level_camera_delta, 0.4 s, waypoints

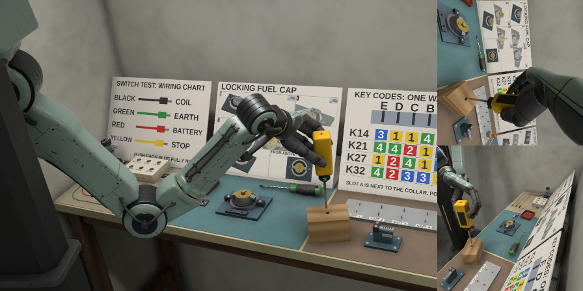R 138 707 1230, 64 77 -3, 4 1 100, 36, tips 20 29 148, 27 84 150, 5 84 150, -16 83 145. Camera 949, -7 46 88, 99 16 0

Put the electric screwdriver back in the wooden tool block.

R498508500501499500484t497533488i499479495m500492498r500494498
